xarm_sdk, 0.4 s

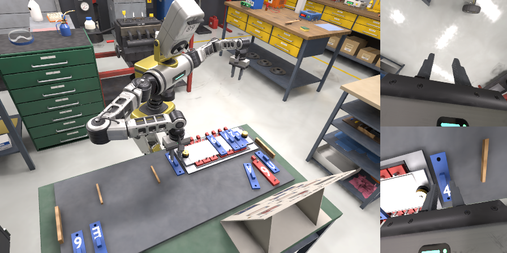R 307 -298 77, 0 1 -100, -50 -87 -1, 26. L 275 399 184, 0 0 -100, -100 10 0, 40. Base. Camera 712 -917 860, -38 68 -63, 84 53 7
right.set_servo_cartesian([307.1, -298.3, 77.4, -179.7, 0.2, -30.1])
right.set_gripper_position(203)
left.set_servo_cartesian([275.3, 399.2, 183.7, 180.0, -0.1, -95.6])
left.set_gripper_position(312)
base.move(0.0, 0.0, 0.0)

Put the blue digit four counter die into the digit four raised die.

right.set_servo_cartesian([307.8, -298.5, 44.9, -180.1, -0.1, -30.1])
left.set_servo_cartesian([275.5, 399.2, 183.7, 179.9, -0.1, -95.6])
